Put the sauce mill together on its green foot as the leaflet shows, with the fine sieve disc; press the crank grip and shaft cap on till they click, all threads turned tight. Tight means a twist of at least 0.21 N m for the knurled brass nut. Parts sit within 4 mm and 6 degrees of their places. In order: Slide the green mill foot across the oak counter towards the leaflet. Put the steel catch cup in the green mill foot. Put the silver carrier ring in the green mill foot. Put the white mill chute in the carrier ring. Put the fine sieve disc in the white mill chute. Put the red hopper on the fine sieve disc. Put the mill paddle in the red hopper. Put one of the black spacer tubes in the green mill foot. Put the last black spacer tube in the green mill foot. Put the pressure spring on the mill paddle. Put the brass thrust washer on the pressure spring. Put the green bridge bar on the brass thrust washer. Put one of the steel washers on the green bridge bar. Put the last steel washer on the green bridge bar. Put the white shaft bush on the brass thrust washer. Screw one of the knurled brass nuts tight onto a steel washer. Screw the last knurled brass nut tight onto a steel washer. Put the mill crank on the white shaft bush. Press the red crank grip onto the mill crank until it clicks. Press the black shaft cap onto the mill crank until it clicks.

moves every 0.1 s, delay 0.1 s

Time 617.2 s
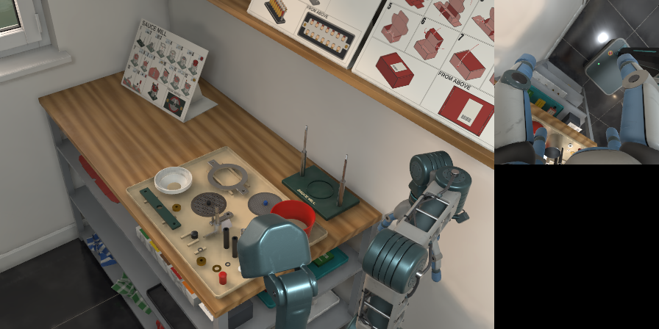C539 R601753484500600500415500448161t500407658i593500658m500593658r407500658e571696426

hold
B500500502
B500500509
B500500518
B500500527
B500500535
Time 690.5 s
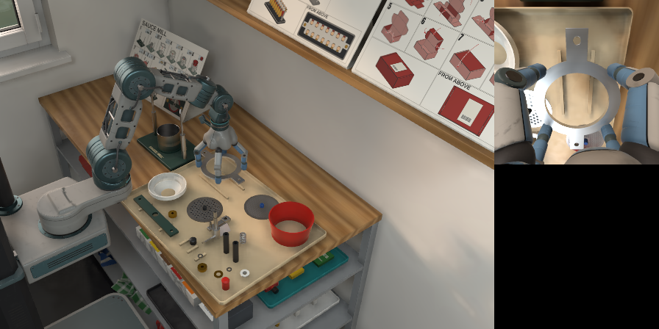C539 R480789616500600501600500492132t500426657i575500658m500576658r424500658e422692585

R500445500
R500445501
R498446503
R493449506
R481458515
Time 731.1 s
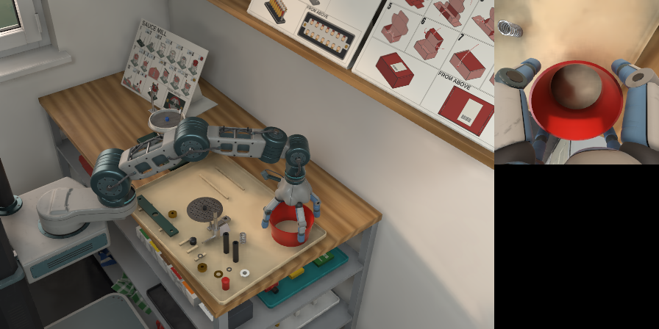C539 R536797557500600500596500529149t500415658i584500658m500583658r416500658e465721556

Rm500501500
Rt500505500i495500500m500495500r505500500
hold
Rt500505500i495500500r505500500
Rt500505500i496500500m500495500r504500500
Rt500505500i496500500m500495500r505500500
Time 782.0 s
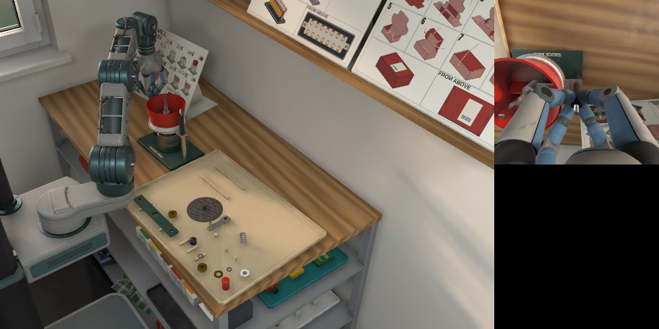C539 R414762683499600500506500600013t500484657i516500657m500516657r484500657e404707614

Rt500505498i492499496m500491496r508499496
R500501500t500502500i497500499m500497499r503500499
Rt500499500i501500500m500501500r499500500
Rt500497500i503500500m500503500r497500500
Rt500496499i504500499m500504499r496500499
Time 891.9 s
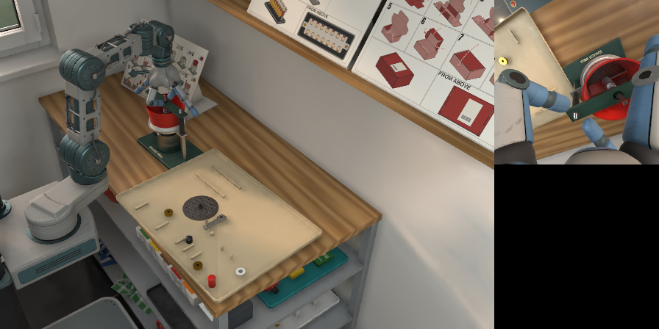C539 R434753642499600500556500583030t500475628i624500638m500524627r376500638e388687588

R523514452499510500500
R524515452500510500500
R524515452500509500500
R523515452499509500500
R523515453499509500500
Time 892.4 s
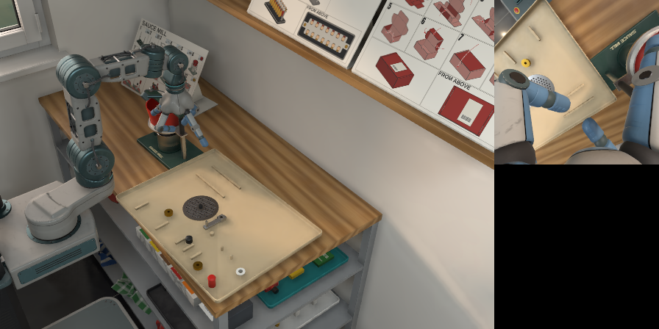C539 R447761617499600501569500572030t500475628i624500638m500524627r376500638e388686577

R524515453499510499500
R524514452500510499500
R523515452500509500500
R523515452500509500500
R524515453499509500500
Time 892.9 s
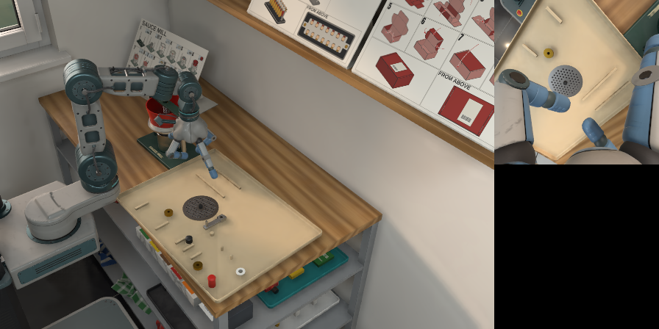C539 R459769591499600501581500559030t500475628i624500638m500524627r376500638e393686570

R524515452499510500500
R524515452500510499500
R523515452500509499500
R523515453499509499500
R524515453499509500500
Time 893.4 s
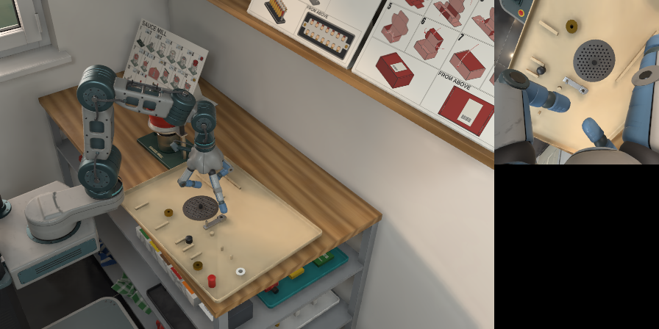C539 R472777566499600501589500545030t500475628i624500638m500524627r376500638e405687563

R524515452500510500500
R523515451500510499500
R523515452500509499500
R523515453499509499500
R524516453499509499500
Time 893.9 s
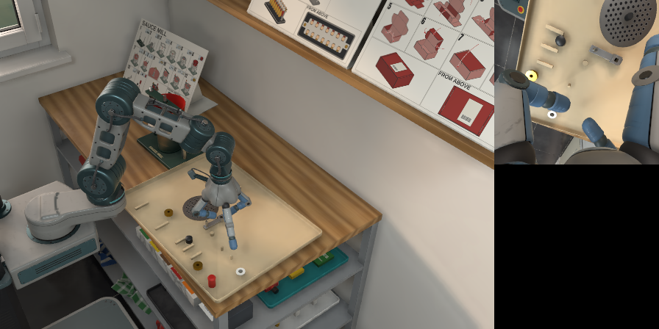C539 R485786540499600501596501529030t500475628i624500638m500524627r376500638e421690551

R524517453500509499500
R521520456500509499500
R516527467499507499500
R510531480499504499500
R505527492
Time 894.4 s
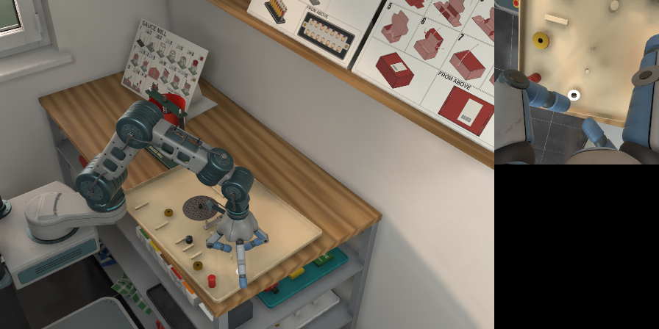C539 R496796517499600501599501513030t500475628i624500638m500524627r376500638e435698538

R501519498
R499509501
R500502501
hold
hold
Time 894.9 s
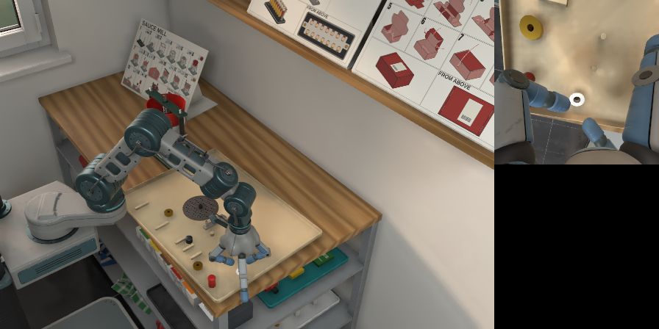C539 R497805515500600500599500512030t500475628i624500638m500524627r376500638e439702535

R501509500500501500500t500501500m500499500
R501517500
R501519500
R500516500
R499513501
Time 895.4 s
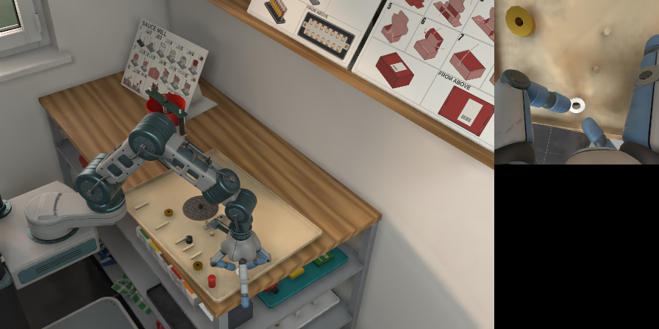C539 R497811515500600500599500511028t500476627i624500638m500524627r376500638e442704535

R500509500
hold
R500502500500500500500
hold
hold
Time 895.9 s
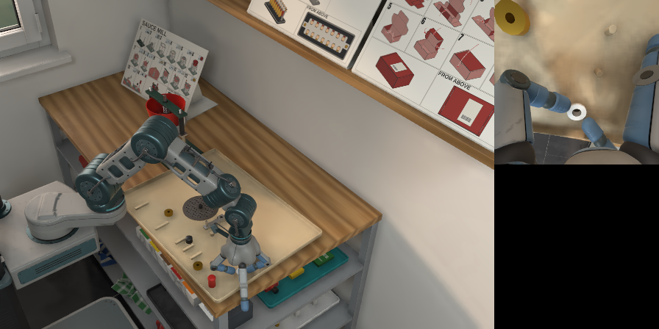C539 R497814515500600501599500511028t500476627i625500637m500524627r376500638e443706534

Rt500505500m500495500
hold
Rt500505500m500495500
Rt500505500m500495500
Rt500501499m500499499
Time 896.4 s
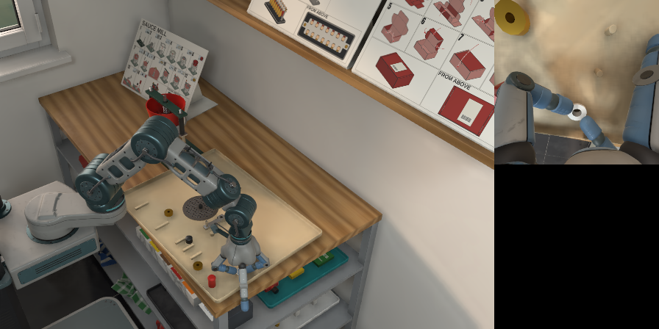C539 R497814515500600501599500511020t500481628i625500637m500520628r376500638e443706533

Rt500501498i496500503m500497497r503500502
Ri494500505r505500504
Rt500502499i494500506m500496498r506500505
Rr507500505
Ri493500506r507500505
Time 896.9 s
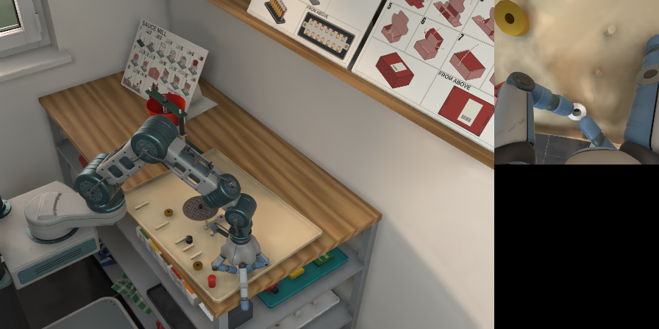C539 R497814515500600501599500511018t500482627i624500638m500518627r381500642e443706534

Rt500503498m500496497r507500505
R500501500i493500506m500495497r506500504
R500497500m500495496r506500504
R500492500r507500504
R500489500t500504498i493500505r507500504
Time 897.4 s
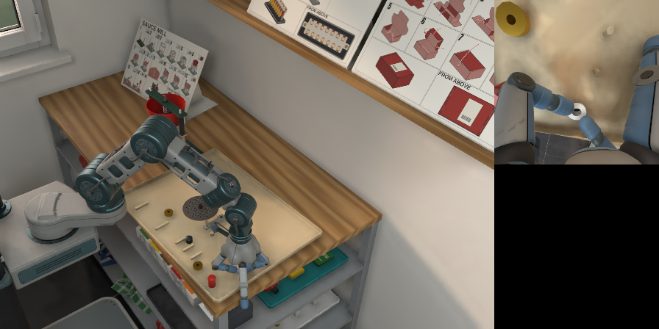C539 R497813515500600501599500511018t500482627i621500641m500518627r390500649e443705534

R500487500i493500505r506500504
R500482500i493500505r505500503
R499475503500499500500i493500505r505500503
R493471517500496500500i493500505r506500503
R485470533500492500500i493500505
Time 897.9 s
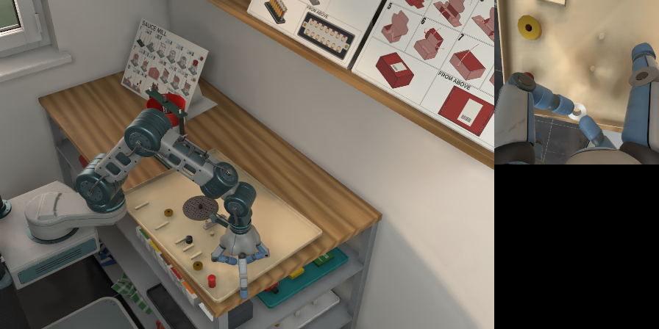C539 R497803516500600500599500512017t500482628i610500649m500518627r399500654e439702535

R480473544500490501500i493500504
R479478547500489501500
R478481547500489501500
R478481548500489500500i496500502
R478481548500489500500t500503497i495500502
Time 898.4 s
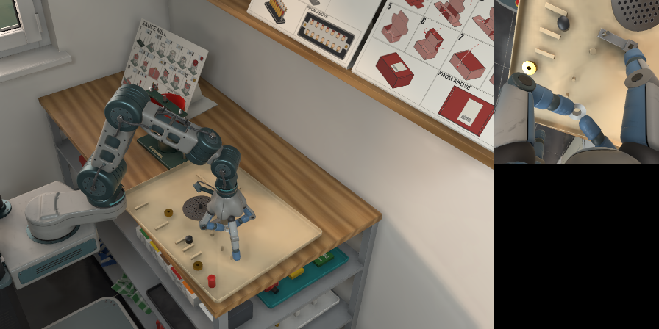C539 R486791540500600500595500531017t500482628i602500654m500518627r402500655e425692549

R478482548500489501500
R478482548500489501500
R479481548501489501500
R478481548501489501500
R479481547500488501500
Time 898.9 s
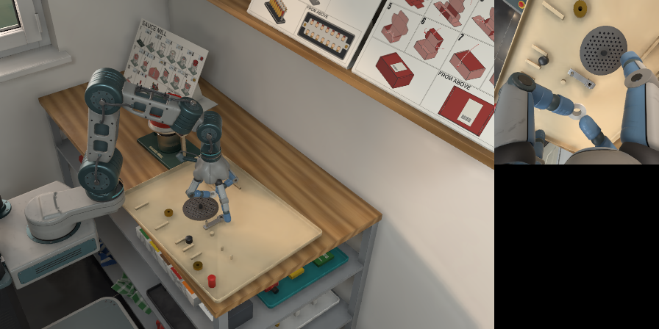C539 R475781565500600500587500549017t500482628i598500656m500518627r402500655e410688561

R478481548500488501500
R478481548500489501500
R479481547501489500500
R479482547501489500500
R479482547500489501500e487500515
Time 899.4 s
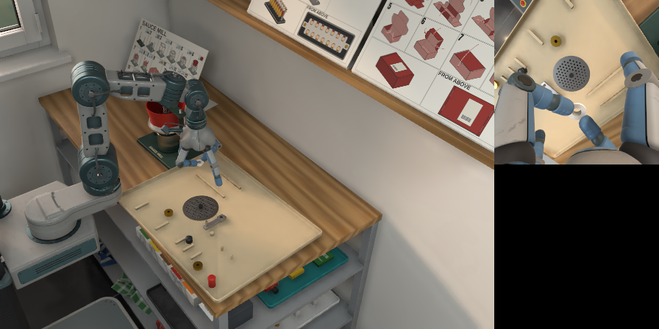C539 R463770590500600500575500566017t500482628i598500656m500518627r402500655e398686569

R478481548500489501500
R478481548500489501500
R479481547501489500500
R479482547501488500500
R478482548500488500500
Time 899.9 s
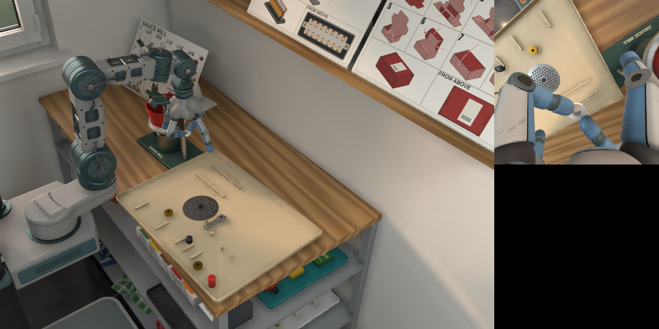C539 R452760616500600500560500580017t500482627i598500656m500518627r402500655e392686576

R478482548500489501500
R479481548500489501500
R479481547501489500500
R479482547501489500500
R479482547500489500500
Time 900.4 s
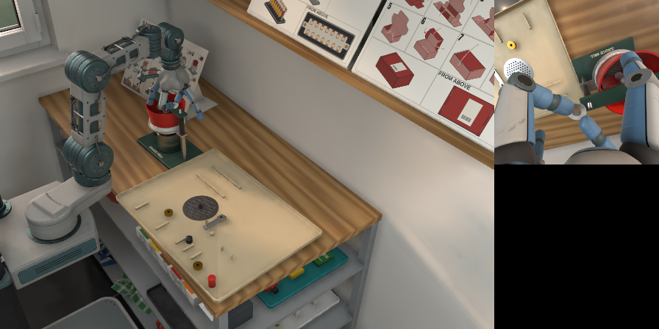C539 R440750641500600500542500591017t500482627i598500655m500518627r402500655e392687587

R480484547500489500500e500508533
R480492545500489500500e497509534
R481501540501490500500e498509529
R489511525501494500500e497506517
R498519509e498501504
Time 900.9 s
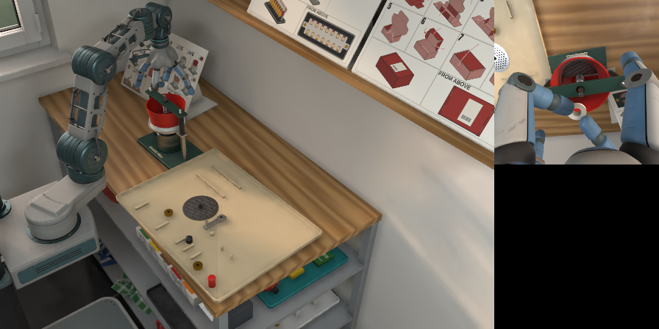C539 R429746664500600499524501597017t500482627i598500655m500518627r402500655e392692603

R500518500e498499498
R500513499e498499498
R500507500
hold
hold
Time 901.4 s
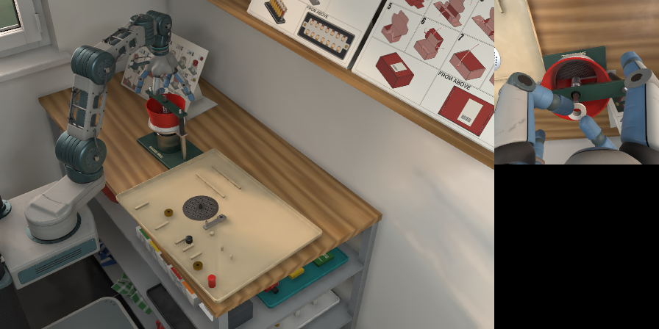C539 R429753665500600500523500597017t500482627i598500655m500518627r402500655e391692604

R500500499
hold
hold
R500502500
R500505500499500501500
R500507499
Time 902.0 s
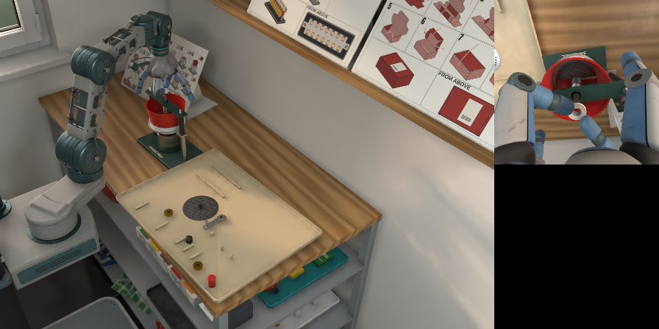C539 R429754665500600500523500597017t500482627i598500655m500518627r402500655e391692604

R501506499
R500505499
R500505500
R500506500
R500507500
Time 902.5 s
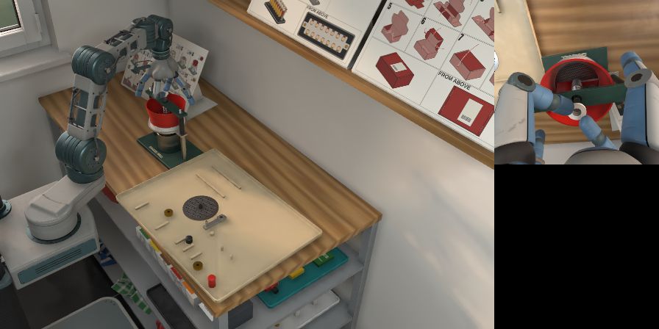C539 R429757665499600499524501597017t500482627i598500655m500518627r402500655e392692604

R500508500
R500510500
R500509500
R500506500
R500504500
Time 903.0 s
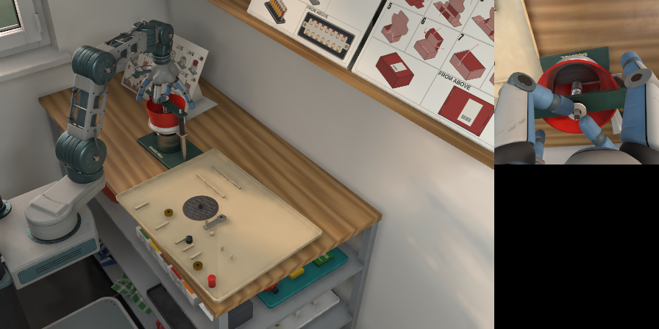C539 R429761665499600499523501597017t500482627i598500655m500518627r402500655e392692604

R501503500
hold
R501501499
R501502499
R501504500
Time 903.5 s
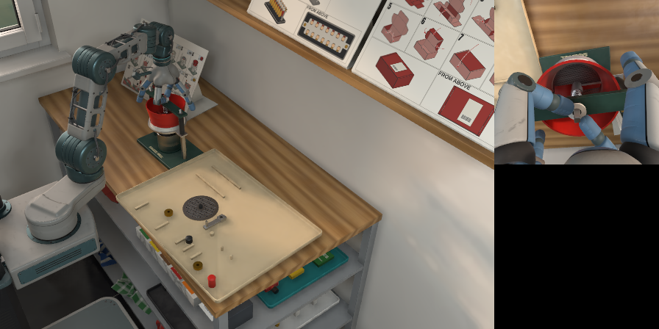C539 R429762665499600499523501597017t500482627i598500655m500518627r402500655e392692605

R500505500
R500504500
R500502500
hold
hold
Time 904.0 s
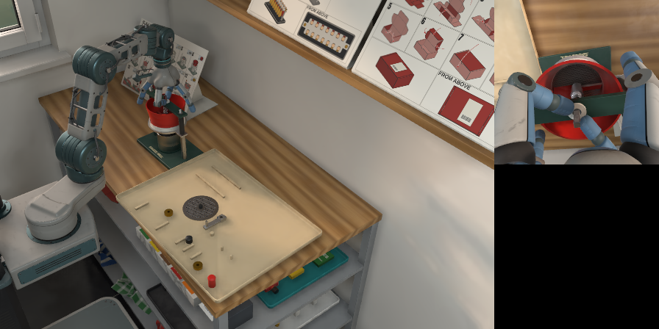C539 R430764665499600499523501597017t500482627i598500655m500518627r402500655e392692605

hold
Rt500502499m500497498
Rt500499500m500500499
Rt500498500m500502500
Rt500496500m500505500
Rt500496500i505500498m500504500r495500498
Ri515500491m500503500r485500491
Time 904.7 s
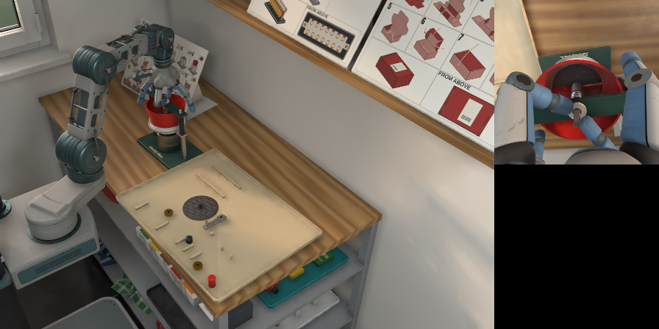C539 R430764665499600499524501597021t500480628i598500655m500520627r402500655e392692605

Ri518500489r482500489
Ri517500489r483500489
Ri513500490r486500490
Ri509500493r491500493
Ri506500495r495500495
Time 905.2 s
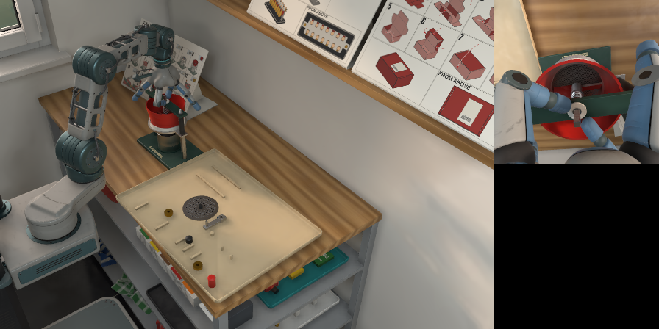C539 R430764665499600499524501597027t500477628i617500644m500523627r382500643e392692605

Rr497500497
Ri502500498
R500496499
R500490499
R500484500
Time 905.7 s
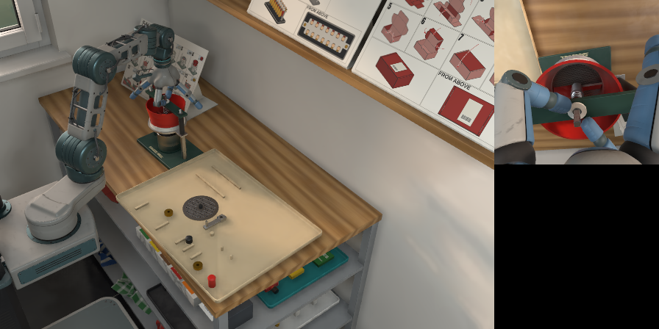C539 R430764665499600499523501597027t500477628i623500638m500523627r376500638e392692605

R500483500
R500482500
R500480500
R500481500
R500486500
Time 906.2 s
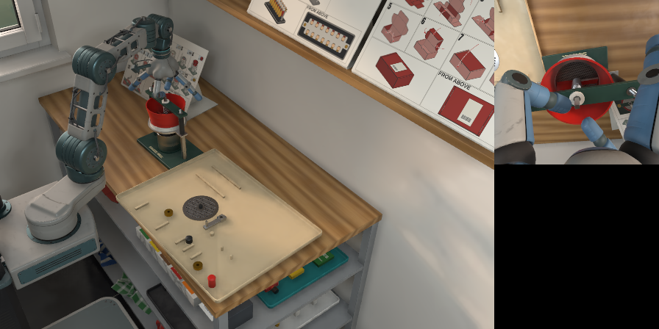C539 R430754665499600499523501597027t500477628i624500638m500523627r376500638e392692604

R502490501e498503506
R502492500e489503512
R498494499e486502511
Re492501506
hold
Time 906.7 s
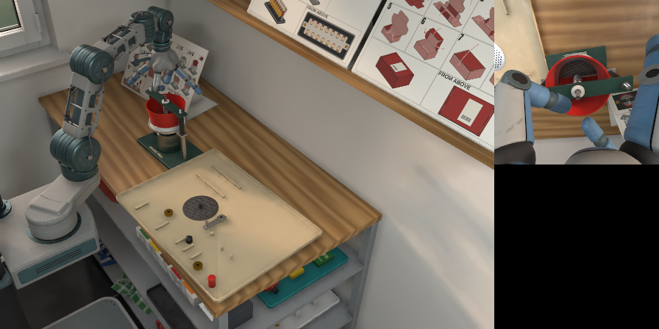C539 R430749665499600499523502597027t500477628i624500638m500523627r376500638e388693607

hold
R500500500500500500500
R499500500t500497505i498500502m500503505r501500501
Rt500482521i491500508m500518521r509500508
Rt500460530i480500514m500545531r520500514
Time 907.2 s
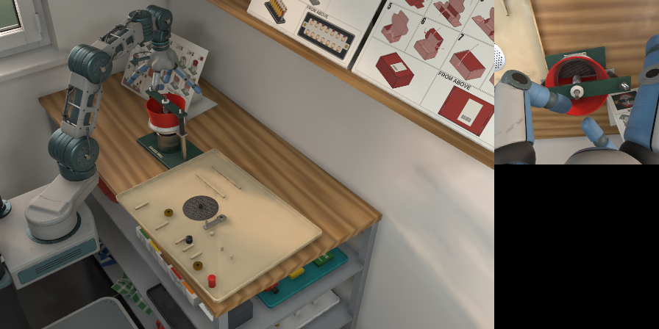C539 R429748665499600499524501597027t500477628i624500638m500523628r376500638e388693608

Rt500439524i474500517m500562526r527500517
Rt500447510i477500513m500554512r523500513
Rt500468500
Rt500488498m500515497
hold
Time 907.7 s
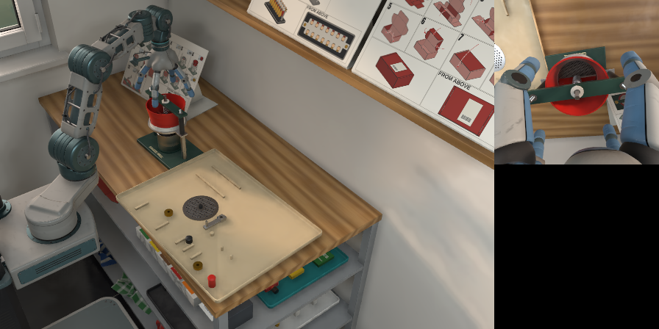C539 R430749665499600499524501597159t500410658i596500656m500587659r404500656e388693608

Rt500500499i498500500m500501499r502500500
R500495500t500512499i487500500m500489499r513500500
R500486499501500499500t500511500m500488500
R500478496502499498500t500512500i488500500m500489500r512500500
R501471491503498497500t500512500i488500500m500489500r511500500
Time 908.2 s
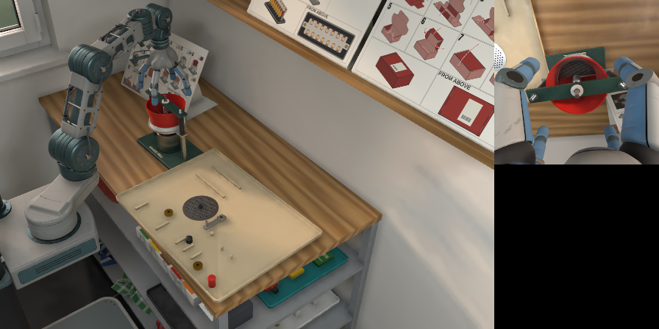C539 R429746665500600499523501597149t500416658i585500658m500584658r415500658e388693607

R502478481503495498500t500512500i488500500m500489500r512500500
R503493470502491499500t500511500i488500500m500489500r512500500
R503505467501489498500t500512500i488500500m500489500r511500500
R503509471500491498500t500512500i488500500m500489500r511500500e484494480
R502510475500492499500t500511500i488500500m500489500r512500500e477497493
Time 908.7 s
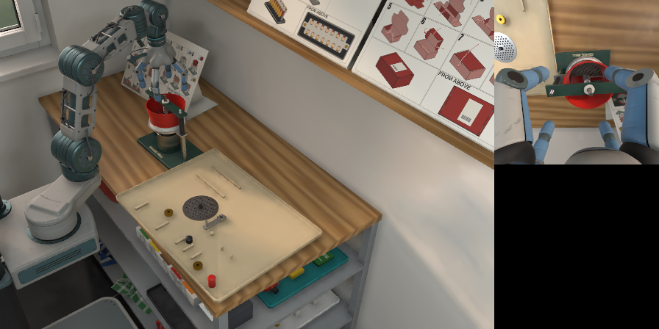C539 R431739654503600504512495599118t500433658i568500658m500569658r431500658e384688596

R502512473501492498500t500512500i488500500m500489500r511500500e470498497
R502513468501490497500t500512500i488500500m500488500r512500500e470498492
R503513463500490497500t500512500i488500500m500488500r512500500e475498488
R505515462499490498500t500512500i488500500m500488500r512500500e481497488
R504516463499489499500t500512500i488500500m500488500r512500500
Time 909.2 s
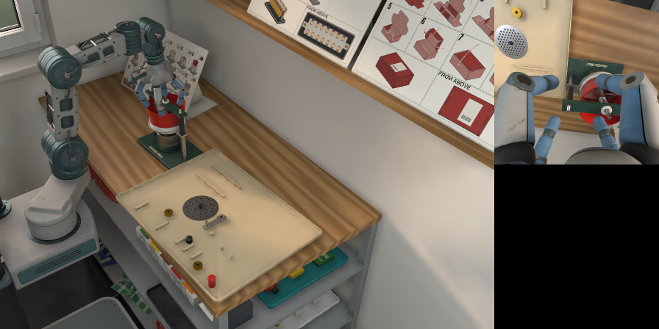C539 R432746638506600507494494600083t500452658i551500658m500553658r447500658e370687591

R504516464498489499500t500513500i488500500m500487500r513500500
R504516464498489498500t500506500i487500500m500487500r513500500
R504516464498489498500t500506500i494500500m500489500r507500500
R503516464498489498500i494500500m500494500r506500500
R504516464498490499500t500503499i497500499m500497499r504500499
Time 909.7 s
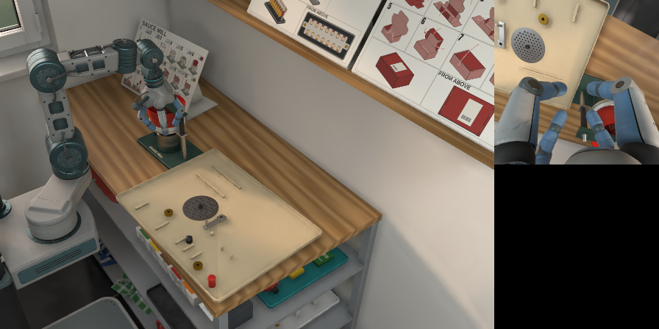C539 R434755619507600507474496596050t500466658i534500658m500535658r465500658e364686585

R503516464498490499500t500507498i490500497m500492497r510500497
R503516464498489499500t500500499i499500500m500499500r502500500
R503516464498489498500t500499500
R504516464498489498500t500497501
R504516464498489499500
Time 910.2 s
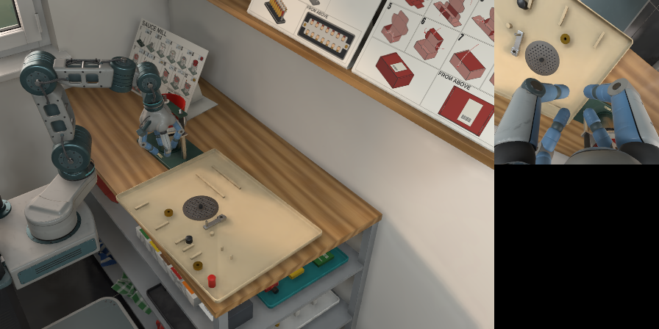C539 R436764600509599506455499589041t500470657i530500657m500530657r470500657e360687583

R503517465497489499500
R503519466497490499500
R503522468497491500500
R503527474497492502500
R503532480497494503500
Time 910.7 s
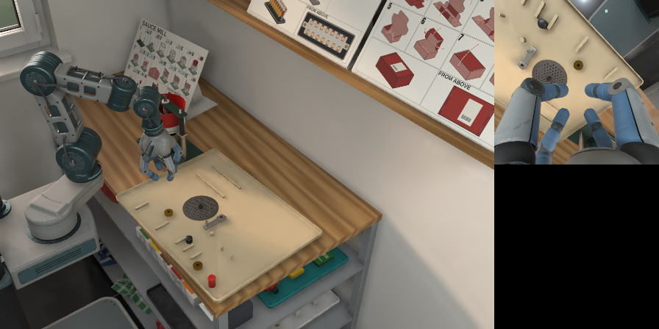C539 R438774581509600504439502579044t500469657i531500657m500531658r469500658e363687583

R501535488498496503500e527496500
R501536495498498504500e528497500
R500533500498500503500
R501527501498500502500
R500520500
